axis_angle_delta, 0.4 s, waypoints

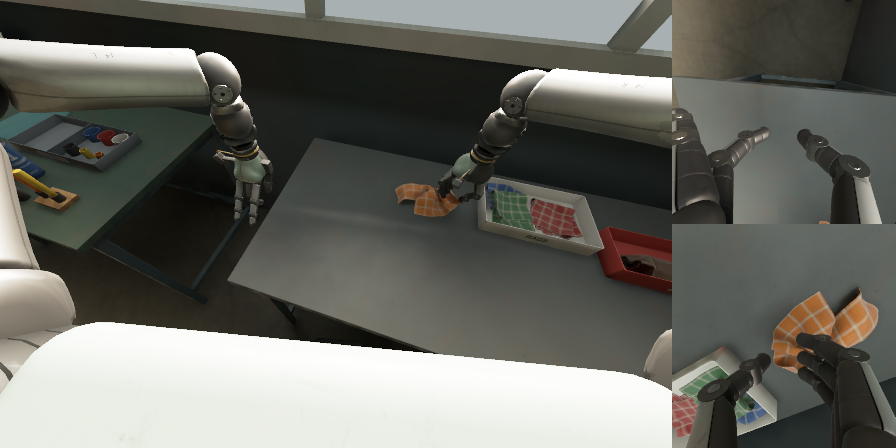R 611 -316 927, 8 -1 -100, 61 79 4, 30, tips 0 -25 145, 23 23 147, 0 23 147, -23 23 147. L 537 250 954, 1 0 -100, 98 -22 1, 30, tips 0 25 145, 23 -101 131, 0 -23 147, -23 -102 129. Base. Head 5 56. Camera 127 6 1444, 55 5 -83, 9 -100 0

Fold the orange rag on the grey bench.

right position: 0.2 4.6 -3.6; rotation: -0.02 0.16 0.99 22.2; thumb: 0.0 0.0 0.0; index: 0.0 0.0 0.0; middle: 0.0 0.0 0.0; ring: 0.0 0.0 0.0
left position: 0.0 0.0 0.0; gripper: 3.1; thumb: 0.0 0.0 0.0; index: 0.0 -0.3 -0.3; middle: 0.0 0.0 0.0; ring: 0.0 -0.1 0.0
base: 0.0 0.0 0.0
